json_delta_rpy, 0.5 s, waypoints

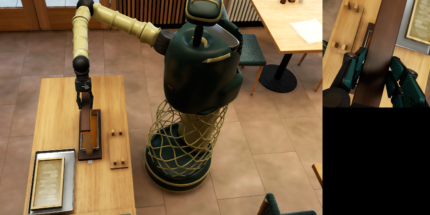R 662 -168 269, 19 33 -93, 86 -50 0, 47. Base. Camera 1121 913 1622, -44 -47 -77, -78 62 7

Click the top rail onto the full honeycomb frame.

{"arm": {"position": {"x": 0.2, "y": 0.7, "z": -19.2}, "rotation": {"roll": 0.1, "pitch": -0.1, "yaw": 0.0}, "grip": 0.33}}
